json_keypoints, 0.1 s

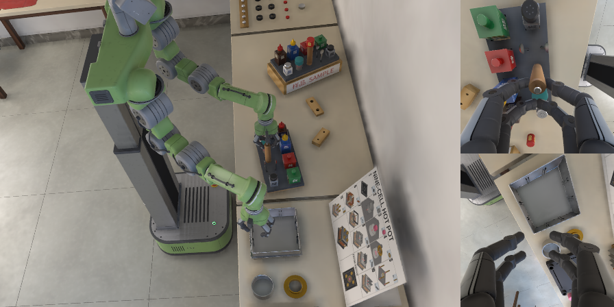R 411 -528 228, 0 0 -100, 92 -39 0, 40, tips 19 -28 146, 18 28 147, -18 28 146, -18 -28 146. L 469 -101 137, 0 1 -100, -100 0 0, 19, tips 19 17 146, 18 -18 146, -18 -5 141, -18 5 141. Base. Camera 464 -1173 1612, -8 57 -82, 99 -1 -11
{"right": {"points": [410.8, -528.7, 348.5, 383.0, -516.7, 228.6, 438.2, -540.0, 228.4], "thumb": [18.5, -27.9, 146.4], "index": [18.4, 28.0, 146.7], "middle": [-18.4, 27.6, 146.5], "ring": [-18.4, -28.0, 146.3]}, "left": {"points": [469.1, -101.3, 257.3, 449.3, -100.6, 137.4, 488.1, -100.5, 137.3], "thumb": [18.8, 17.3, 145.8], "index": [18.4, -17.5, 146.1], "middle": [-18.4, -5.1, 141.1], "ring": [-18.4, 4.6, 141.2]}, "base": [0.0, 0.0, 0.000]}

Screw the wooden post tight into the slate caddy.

{"right": {"points": [410.6, -529.2, 348.2, 382.8, -517.1, 228.3, 438.2, -540.4, 228.2], "thumb": [18.3, -27.6, 146.4], "index": [18.4, 28.1, 146.7], "middle": [-18.4, 27.9, 146.5], "ring": [-18.4, -28.1, 146.2]}, "left": {"points": [477.2, -103.6, 258.6, 466.2, -97.9, 138.6, 487.5, -109.4, 138.6], "thumb": [18.7, -12.2, 130.1], "index": [18.4, 23.6, 121.1], "middle": [-18.4, 21.0, 124.1], "ring": [-18.4, -21.0, 124.0]}}
